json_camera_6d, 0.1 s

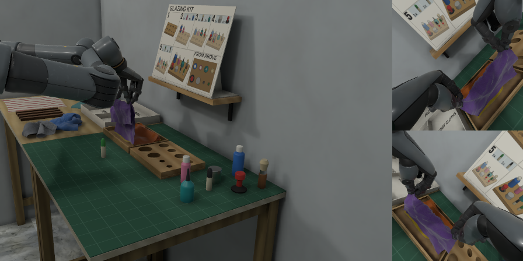R -251 -118 1376, -5 95 31, 69 -20 70, 0, tips 15 41 124, 23 47 123, 6 50 124, -14 43 56. L -342 -141 1515, -5 95 32, -92 8 -37, 0, tips 16 -43 124, 24 -57 124, 6 -55 126, -14 -43 56. Base. Camera 531, 5 -95 -32
{"right": {"position": [-0.251, -0.118, 1.376], "rotation": [-0.724, -0.249, 0.643, 0.688, -0.196, 0.699], "gripper": 0.000, "thumb": [0.015, 0.041, 0.124], "index": [0.023, 0.047, 0.123], "middle": [0.006, 0.050, 0.124], "ring": [-0.014, 0.043, 0.056]}, "left": {"position": [-0.342, -0.141, 1.515], "rotation": [0.379, 0.317, -0.869, -0.924, 0.076, -0.375], "gripper": 0.000, "thumb": [0.016, -0.043, 0.124], "index": [0.024, -0.057, 0.124], "middle": [0.006, -0.055, 0.126], "ring": [-0.014, -0.043, 0.056]}, "base": [0.000, 0.000, 0.000]}

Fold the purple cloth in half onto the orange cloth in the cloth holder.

{"right": {"position": [-0.249, -0.109, 1.380], "rotation": [-0.725, -0.250, 0.642, 0.687, -0.196, 0.699], "gripper": 0.000, "thumb": [0.023, 0.081, 0.101], "index": [0.022, 0.029, 0.114], "middle": [0.006, 0.032, 0.113], "ring": [-0.013, 0.042, 0.056]}, "left": {"position": [-0.342, -0.134, 1.518], "rotation": [0.380, 0.318, -0.869, -0.923, 0.077, -0.376], "gripper": 0.000, "thumb": [0.023, -0.084, 0.100], "index": [0.023, -0.039, 0.116], "middle": [0.006, -0.033, 0.112], "ring": [-0.013, -0.043, 0.056]}, "base": [0.000, 0.000, 0.000]}
